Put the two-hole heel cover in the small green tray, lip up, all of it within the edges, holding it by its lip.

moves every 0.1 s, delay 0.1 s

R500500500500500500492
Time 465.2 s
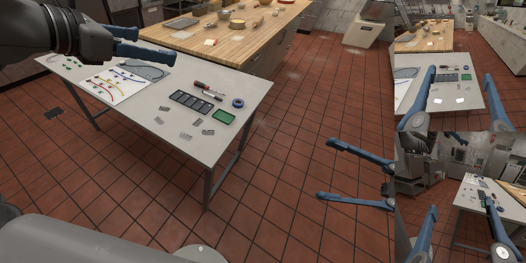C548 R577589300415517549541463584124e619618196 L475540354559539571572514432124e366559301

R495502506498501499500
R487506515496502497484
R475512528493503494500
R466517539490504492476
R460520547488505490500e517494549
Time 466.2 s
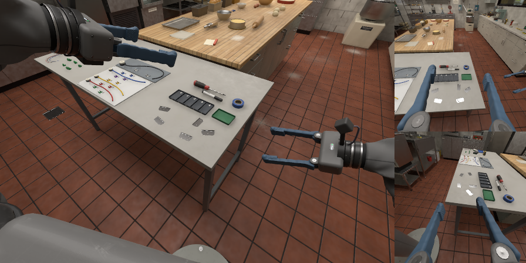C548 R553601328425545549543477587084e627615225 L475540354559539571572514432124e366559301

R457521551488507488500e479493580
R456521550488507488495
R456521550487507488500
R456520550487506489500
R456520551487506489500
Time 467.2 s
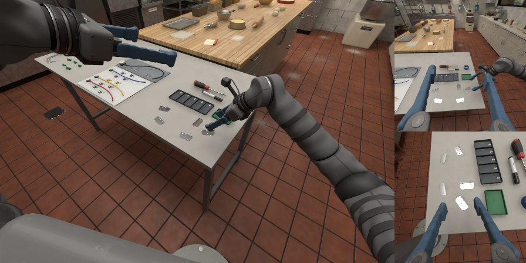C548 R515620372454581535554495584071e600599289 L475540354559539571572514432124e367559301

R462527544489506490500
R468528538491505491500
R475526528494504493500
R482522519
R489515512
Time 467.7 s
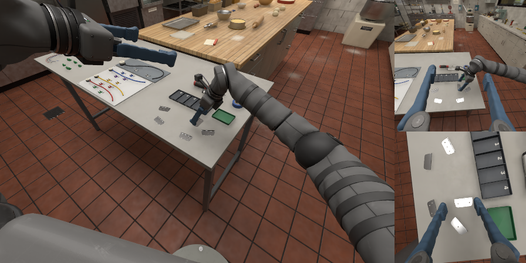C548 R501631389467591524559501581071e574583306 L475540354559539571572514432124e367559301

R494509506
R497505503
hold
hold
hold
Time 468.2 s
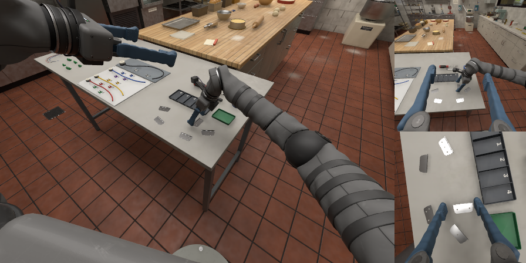C548 R499634391468592524560500580071e567582307 L475540354559539571572514432124e366559301

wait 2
R500501502
R499503503500501500500
R499504503e497496502
R498505503500502500500e498495502
R499505504
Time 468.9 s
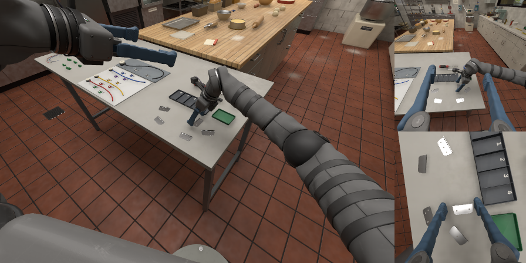C548 R498635392468592524560500580071e567582307 L475540354559539571572514432124e366559301

R499505504500502500500
R499504504
R499504503
R500505502500501500500
R499505501
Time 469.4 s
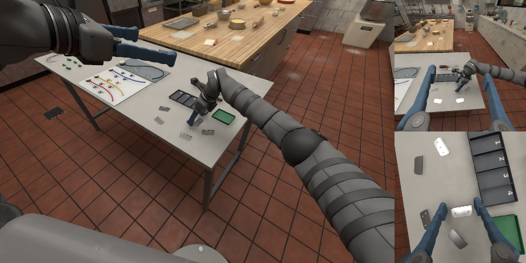C548 R498638393469592525562500578071e565581308 L475540354559539571572514432124e366559301

R500505500
R500505500
R500505500
R500505500
R499505500
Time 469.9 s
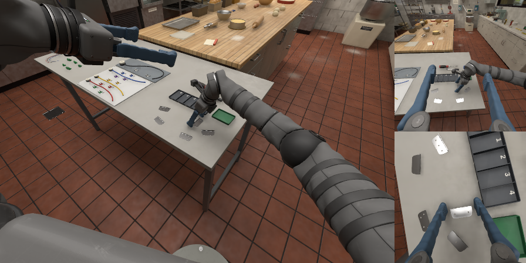C548 R498639393469592525563500578071e564582307 L475540354559539571572514432124e366559301

R500500500
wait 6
R499501500500500500481
hold
hold
hold
hold
R500501500
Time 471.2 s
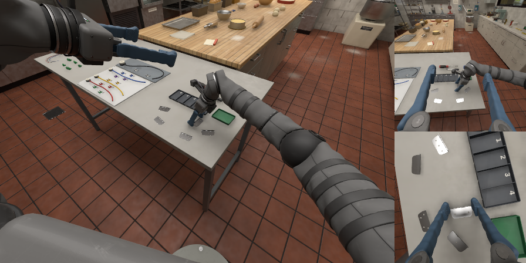C548 R498639393469592525563500578057e564582307 L475540354559539571572514432124e366559301

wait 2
R501496500
R502491500500502500500
R503486501500508500500
R505485502500513500500
R508485503500518500500e511490502
R513486503500521500500e513489502
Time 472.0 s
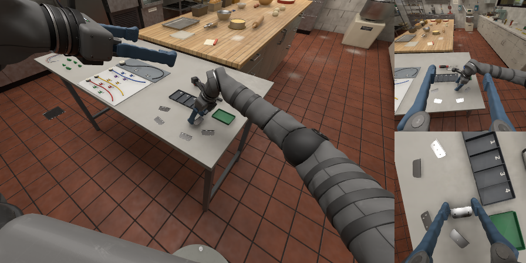C548 R498636393470592527566500575057e566581308 L475540354559539571572514432124e366559301

R516488504500523500500e515486503
R518491504499524500500e513487502
R520493505499524500500e512484503
R520495504500524500500e510485502
R521496504500523500500e510484502
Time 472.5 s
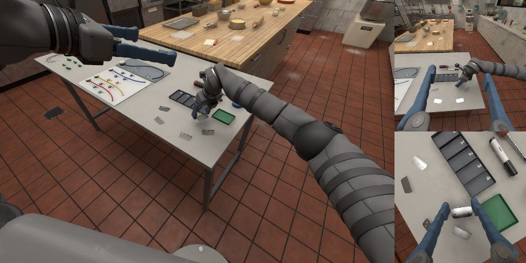C548 R504631395480592535587500549057e572576309 L475540354559539571572514432124e366559301

R521497504500523500500e507486502
R521498505499523500500e504487502
R521499505500524500500e501485503
R522500504500524499500e500485503
R522499504500524499500e499483503
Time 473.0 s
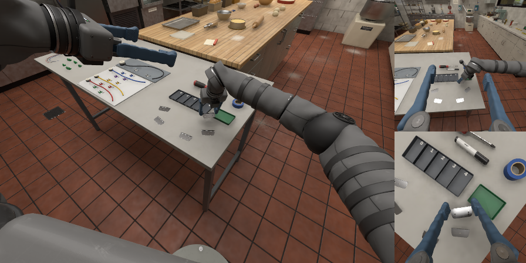C548 R514630397494592540599501513057e575570309 L475540354559539571572514432124e366559301

R522500504500524500500e496486503
R521500504500524500500
R521502504500524500500e492489502
R520502504500523499500e490490503
R521503504500523499500
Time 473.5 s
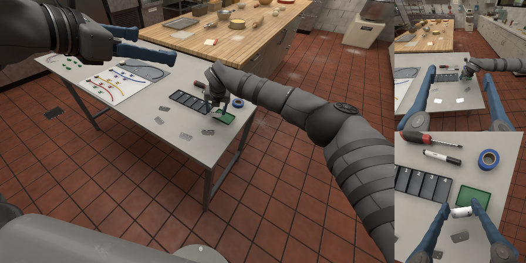C548 R524630399509592539597501477057e573564311 L475540354559539571572514432124e366559301

R520504503500523500500
R518505503500521500500
R514506502500518500500
R511507502500513499500e489498501
R508508501500509499500e492497501
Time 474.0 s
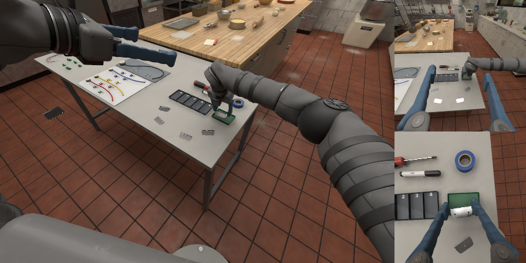C548 R532632400521592534585501447057e568563311 L475540354559539571572514432124e366559301

R505506501500505500500e495497501
R503504501500503500500
hold
hold
hold
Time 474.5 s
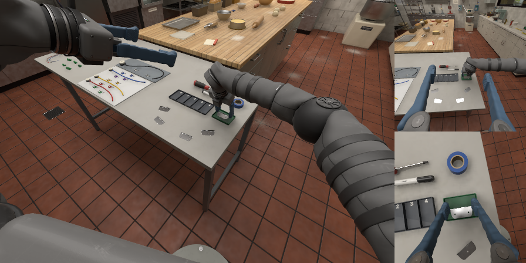C548 R534634401524592532579500439057e565562312 L475540354559539571572514432124e366559301

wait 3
R502502501
R503504503
R503505504
R502505503
R501505502
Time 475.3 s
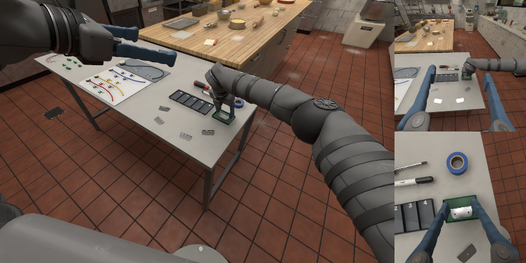C548 R535636401524592532579500439057e565563312 L475540354559539571572514432124e366559301

R501506501
R500507500
R500506500
R500505500
R500503500
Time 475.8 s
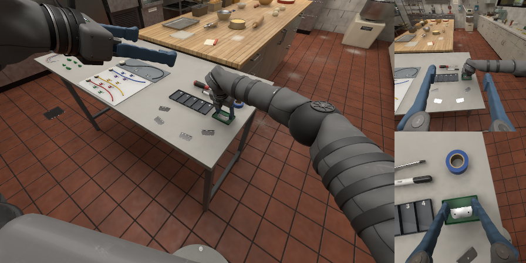C548 R535638402524591532579500439057e564564311 L475540354559539571572514432124e366559301

hold
hold
R500500500500500500510
R500500500500500500506
hold
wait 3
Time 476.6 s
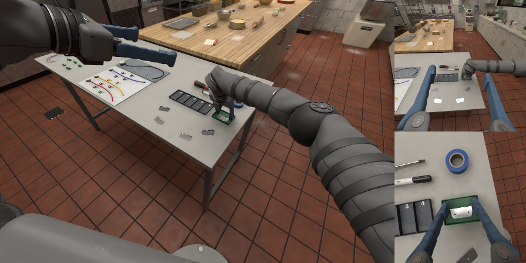C548 R535639402524591532579500439062e564565311 L475540354559539571572514432124e366559301

hold
R500495500
R500488500
R500477499
R499467498500500500540
R496458495500500500540
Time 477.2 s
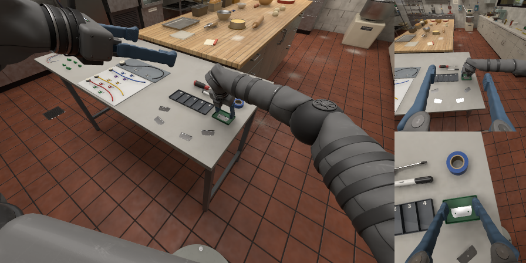C548 R535636402524591532579500439063e565563312 L475540354559539571572514432124e366559301

R493454491499500500540
R491455488499500500540
R491460487499500500540
R491468489500500500540
R494476492500500500524
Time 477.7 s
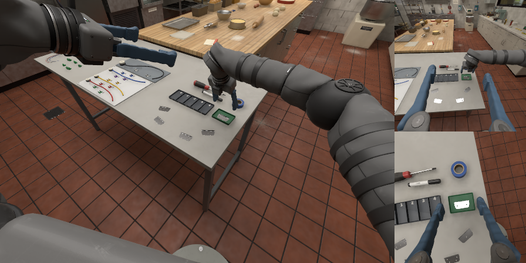C548 R533617398524592532580500440100e569551312 L475540354559539571572514432124e366559301

R496486495
hold
R499498499
hold
hold
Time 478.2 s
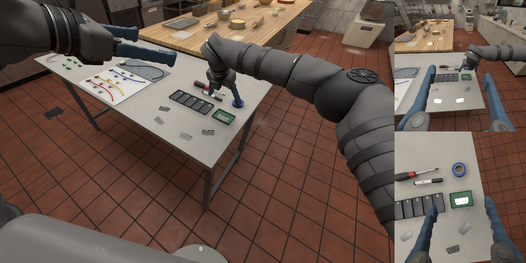C548 R531610396524591532580500440124e570546312 L475540354559539571572514432124e366559301

hold
hold
hold
hold
hold
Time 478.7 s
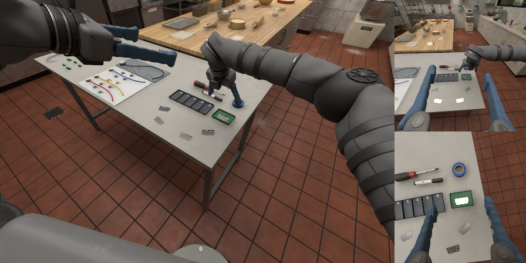C548 R531610396524592532580500439124e569546312 L475540354559539571572514432124e366559301

hold
hold
hold
hold
hold
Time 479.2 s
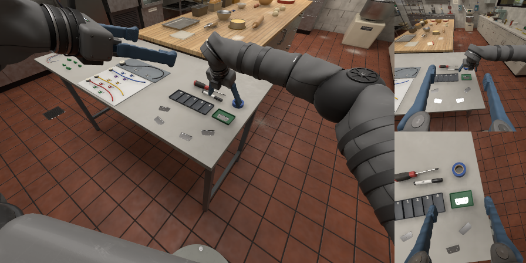C548 R531610396524592532580500440124e569546312 L475540354559539571572514432124e366559301

done
